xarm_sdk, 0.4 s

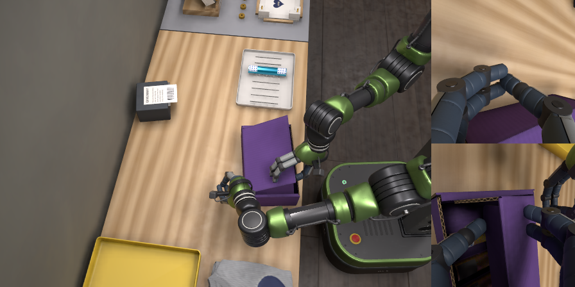R 542 131 118, 62 31 -72, 76 -2 64, 41, tips 0 -27 145, 12 30 147, -12 32 147. L 715 134 81, 35 -51 -79, -9 -86 51, 0, tips 0 5 145, 12 -4 146, -12 -3 146. Base. Camera 717 606 1186, 1 -49 -87, -100 2 -3
right.set_servo_cartesian([541.8, 130.9, 118.2, 138.3, -14.3, 100.8])
right.set_gripper_position(276)
right.move_thumb(0.0, -27.0, 145.5)
right.move_index(11.5, 29.9, 146.9)
right.move_middle(-11.5, 32.2, 147.3)
left.set_servo_cartesian([715.1, 134.1, 80.6, 147.1, -20.2, 6.6])
left.set_gripper_position(0)
left.move_thumb(0.0, 5.0, 144.6)
left.move_index(11.5, -3.8, 146.1)
left.move_middle(-11.5, -3.3, 146.2)
base.move(0.0, 0.0, 0.0)

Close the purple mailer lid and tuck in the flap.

right.set_servo_cartesian([529.5, 131.7, 117.2, 150.6, -25.1, 98.6])
right.set_gripper_position(294)
right.move_thumb(0.0, -28.4, 145.4)
right.move_index(11.5, 31.4, 146.8)
right.move_middle(-11.5, 32.7, 147.5)
left.set_servo_cartesian([715.0, 134.3, 80.5, 147.1, -20.2, 6.6])
left.move_thumb(0.0, 4.3, 143.6)
left.move_index(11.5, -3.0, 145.3)
left.move_middle(-11.5, -1.3, 145.6)
base.move(0.1, 0.0, 0.0)
